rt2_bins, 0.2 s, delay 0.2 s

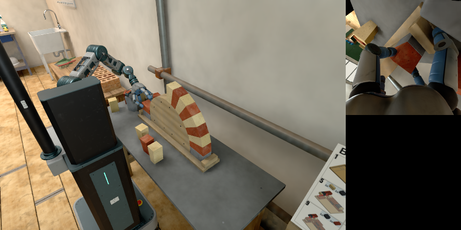R 138 -453 107, -75 -1 -66, 0 -100 1, 51, tips 0 -35 156, 97 0 156, 0 35 157, -98 0 156. Base. Camera -980 95 821, 69 -47 -56, -60 -80 -7

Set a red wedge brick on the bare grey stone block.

0 129 128 130 128 128 128 179 128 105 138 128 128 128 128 165 150 128 128 128 128 128 128
